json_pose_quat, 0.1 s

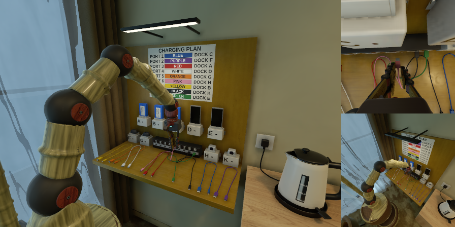R 689 -69 87, 18 -1 -98, -2 -100 1, 15. Base. Camera -181 -457 552, 87 42 -26, 43 -90 0
{"arm": {"position": [0.689, -0.069, 0.087], "rotation": [0.006, 0.996, -0.011, 0.092], "gripper": 0.015}, "base": [0.000, 0.000, 0.000]}

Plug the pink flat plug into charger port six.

{"arm": {"position": [0.697, -0.070, 0.061], "rotation": [0.006, 0.995, -0.008, 0.098], "gripper": 0.000}}
